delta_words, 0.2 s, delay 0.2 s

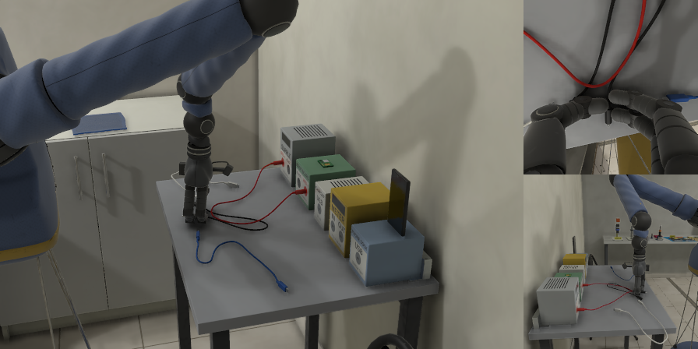R -166 776 1456, -5 100 0, -9 0 -100, 2, tips 0 -15 158, 15 6 160, -15 12 160. Camera 778, 0 41 91, 100 0 0

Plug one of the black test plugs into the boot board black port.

R right 2 up 15 near 7 tipaway 0 close 2t500503499i500498499m500498499
